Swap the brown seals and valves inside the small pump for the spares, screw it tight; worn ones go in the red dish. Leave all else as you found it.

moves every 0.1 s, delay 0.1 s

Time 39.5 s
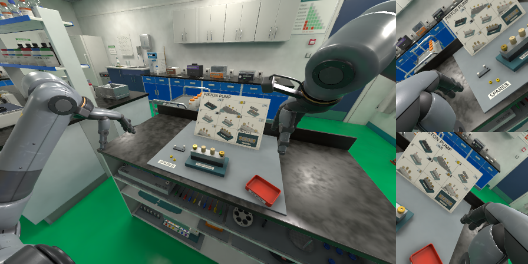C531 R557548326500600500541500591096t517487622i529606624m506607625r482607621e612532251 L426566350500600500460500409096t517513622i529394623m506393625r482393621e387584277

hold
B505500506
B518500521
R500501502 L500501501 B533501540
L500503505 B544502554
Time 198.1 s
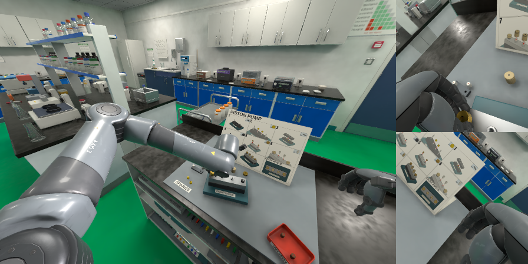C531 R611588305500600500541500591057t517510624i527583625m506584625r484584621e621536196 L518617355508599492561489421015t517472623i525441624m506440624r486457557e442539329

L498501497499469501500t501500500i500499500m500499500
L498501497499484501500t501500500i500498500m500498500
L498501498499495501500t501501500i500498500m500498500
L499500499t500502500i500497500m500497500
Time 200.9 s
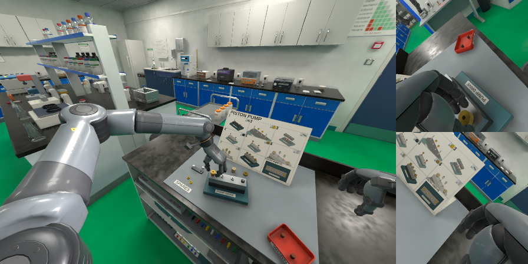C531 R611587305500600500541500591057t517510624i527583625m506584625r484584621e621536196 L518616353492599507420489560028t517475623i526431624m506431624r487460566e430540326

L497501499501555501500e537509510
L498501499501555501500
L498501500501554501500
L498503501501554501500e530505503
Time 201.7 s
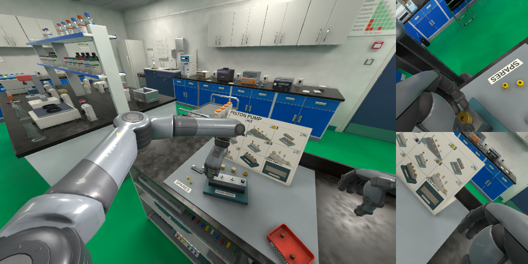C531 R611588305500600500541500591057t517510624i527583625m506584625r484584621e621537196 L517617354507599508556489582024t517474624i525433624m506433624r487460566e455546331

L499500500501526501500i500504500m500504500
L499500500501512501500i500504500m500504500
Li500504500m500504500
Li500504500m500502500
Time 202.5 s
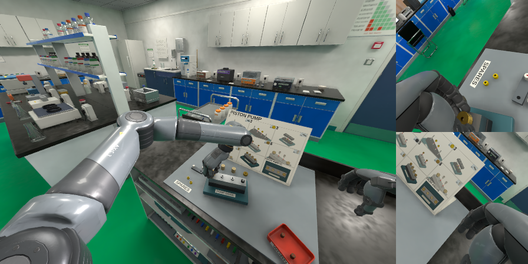C531 R611588305500600500541500591057t517510624i527583625m506584625r484584621e621536196 L517617355509599505587490548018t517475624i525441625m506439624r487460566e456546331

L500500499500453500500t502486496i500505498m500507497
L500499499500448499500t502485496i499507498m500508497r500500497e484500500
L500499499499446499500t503483495i499508497m500509496r500500497
L500499500499445500500t503481495i499509497m500510496r500500497
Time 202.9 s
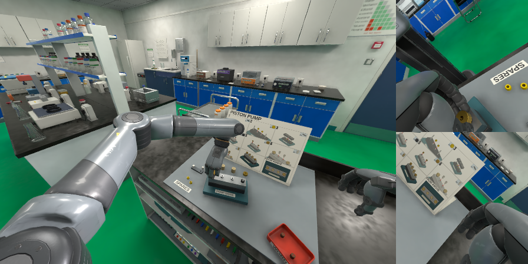C531 R611588305500600500541500591057t517510624i527583625m506584625r484584621e621536196 L517617354504599510541489590015t516472623i525441624m506439624r487460563e453546331

L500499500500445500500t503480494m500511495r500500497e468493496
L500498501500445499500t503481494
L501498501500446499500i499510496r500499497e465489492
L501498501500446499500
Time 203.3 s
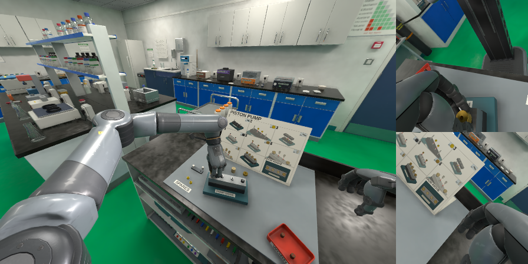C531 R611588305500600500541500591057t517510624i527583625m506584625r484584621e621536196 L518617353496599511471489595014t516471623i525441624m506439624r487460560e440544329

L501498502500445499500e466482486
L501498502500448499500r500499499
L500498502500453499500e481477487
L500498501501457499500
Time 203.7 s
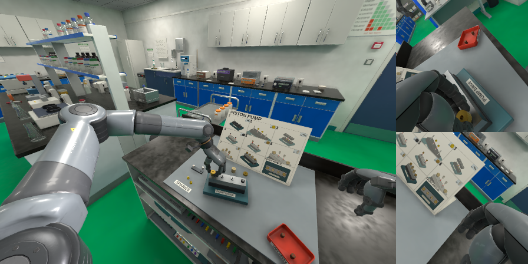C531 R611588305500600500541500591057t517510624i527583625m506584625r484584621e621536196 L519617353489599504407489536014t517471623i525441624m506439624r487458557e427538325

L500498501501461499500
L500498500500464499500
L500498500500465499500
L499499499500463500500e489515499
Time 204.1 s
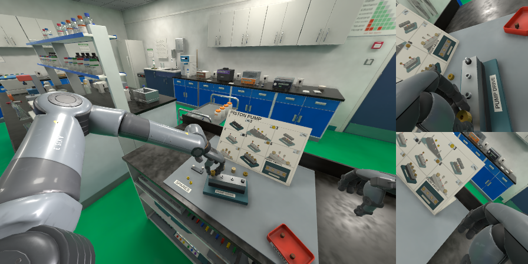C531 R611588305500600500541500591057t517510624i527583625m506584625r484584621e621537196 L519618353489599497403489476014t517471623i525441624m506439624r487458557e423530320

L499500499500458500500
L498500499500453500500
L498500499500449500500
L498500499500447500500
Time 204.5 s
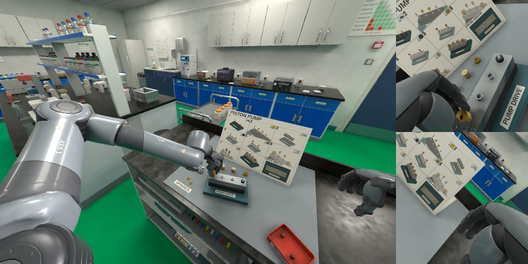C531 R611588305500600500541500591057t517510624i527583625m506584625r484584621e621536196 L519617353493599492436489424014t516470623i525440624m506439624r487458557e421535321

L497500499500446501500
L497500499500445501500e533502513
L496500499500445501500
L496500499499446501500
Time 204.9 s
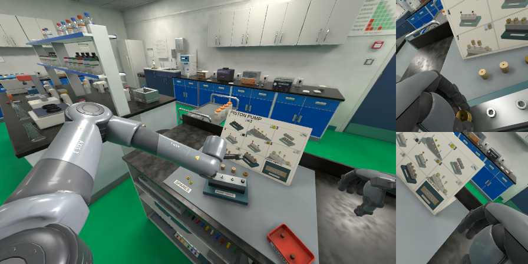C531 R611588305500600500541500591057t517510624i527583625m506584625r484584621e621536196 L519617354502599490511490401014t517470623i525440624m506440624r487458557e432538326

L496501498499446501500e536501507
L497500498499451501500t501490498i499506498m500506498e531497504
L497500498500460501500t500499500i500501500m500500501
L498500498500472501500t500500499i500499500m500499500
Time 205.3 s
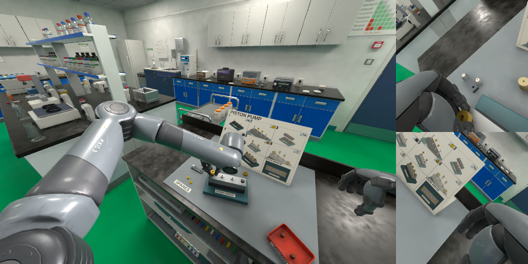C531 R611588305500600500541500591057t517510624i527583625m506584625r484584621e621536196 L518617355508599493572489432014t518471623i525441624m506440624r487458557e447539329

L499500498499487500500t500500499i500498500m500498500
L499500499t500500499i500497500m500497500
Lt500501500i500497500m500496500
Lt500503500i501493500m500494500r500501503
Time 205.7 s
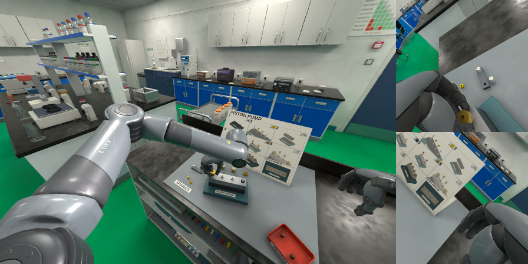C531 R611588305500600500541500591057t517510624i527583625m506584625r484584621e621536196 L518617354510599496591489460020t518474623i525438624m506438624r487458557e450540330

L500500500500501500500t499504501m500495500r500502506
L500500500501512500500t499503500m500496500r500501507
L501500500501527500500t499499500i500499500r500501506
L501498500500540500500r500500504e481493497
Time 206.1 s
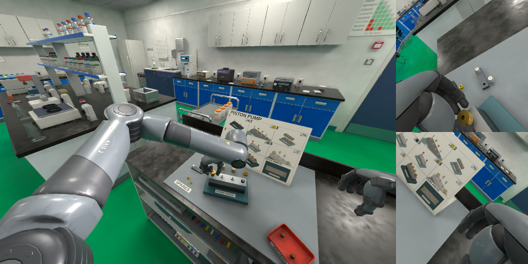C531 R611588305500600500541500591057t517510624i527583625m506584625r484584621e621536196 L518617354509599495588490453030t517478624i526431624m506432624r487460562e449540330

L501497500500548500500t500498500
L502496500501552500500
L502497499501553500500r500500501e465493490
L502498499500554500500
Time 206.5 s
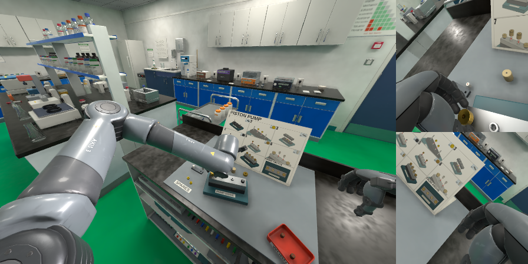C531 R611588305500600500541500591057t517510624i527583625m506584625r484584621e621537196 L518616354504599491538490408028t517476623i526431624m506431624r487460566e438538328

L501498499500553499500
L501499499500553499500e468496486
L501499499500553499500
L501498499500549499500
